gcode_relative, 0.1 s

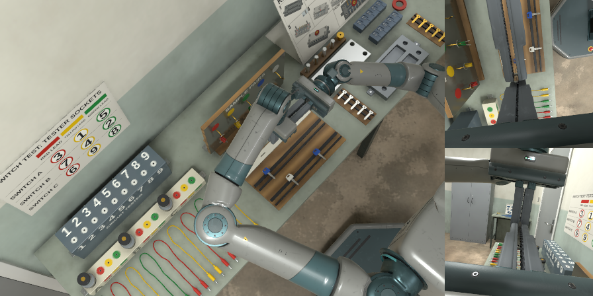R 569 46 352, 0 99 11, 100 0 0, 6. L 569 80 322, 0 0 -100, -100 0 0, 1. Base. Camera 185 508 1813, 30 -19 -94, -71 -70 -8

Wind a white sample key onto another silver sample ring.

T1 G91 G1 X-0.1 Y-3.4 Z-1.9 A4.5 B-0.1 C0.1 S0.0
T2 G91 G1 X0.0 Y0.0 Z0.0 A0.0 B0.0 C0.0 S0.1
